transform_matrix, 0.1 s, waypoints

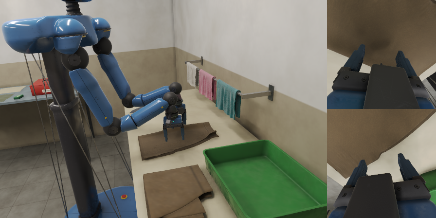R 486 -88 82, 5 -1 -100, 100 -2 5, 80. L 509 79 85, 2 -7 -100, -83 -56 2, 80. Base. Camera 507 -1246 702, -6 93 -36, 100 3 -7
right matrix: 0.017 0.999 0.049 0.486 1.000 -0.016 -0.010 -0.088 -0.010 0.049 -0.999 0.082; gripper: 0.080
left matrix: 0.560 -0.828 0.018 0.509 -0.826 -0.560 -0.068 0.079 0.066 0.023 -0.998 0.085; gripper: 0.080
base: 0.000 0.000 0.000

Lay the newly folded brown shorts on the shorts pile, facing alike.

right matrix: -0.129 0.991 0.020 0.488 0.992 0.129 -0.006 -0.058 -0.009 0.019 -1.000 0.083
left matrix: 0.378 -0.926 0.008 0.474 -0.925 -0.378 -0.024 0.111 0.026 0.001 -1.000 0.083
